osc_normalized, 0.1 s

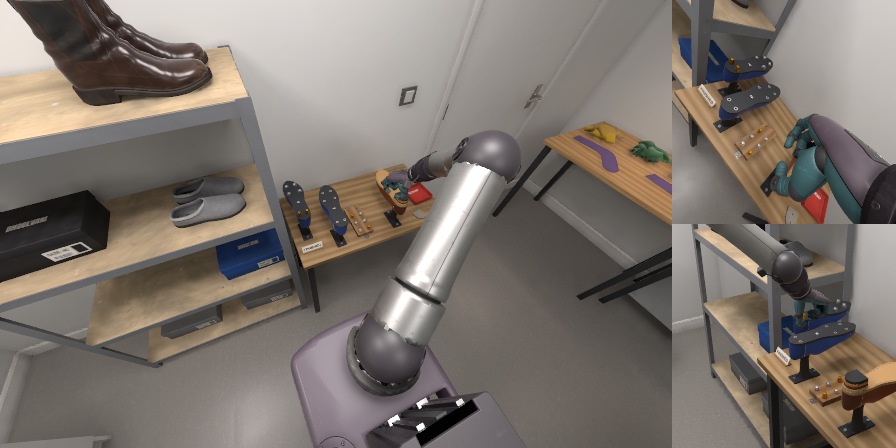R 538 -351 330, 0 0 -100, 94 34 0, 11, tips 17 28 105, 18 65 107, 6 44 72, -10 40 65, -21 39 58. Base. Camera 11 121 1026, 56 -25 -79, -40 -91 0

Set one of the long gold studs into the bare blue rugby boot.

[0.114, 0.055, -0.040, -0.001, 0.000, 0.035, 0.68, 0.000, 0.000, 0.000, 0.000, 0.000, 0.000, 0.000, 0.000, 0.000, 0.000, 0.000, 0.000, 0.000, 0.000, 0.000, 0.000, 0.000, 0.000]
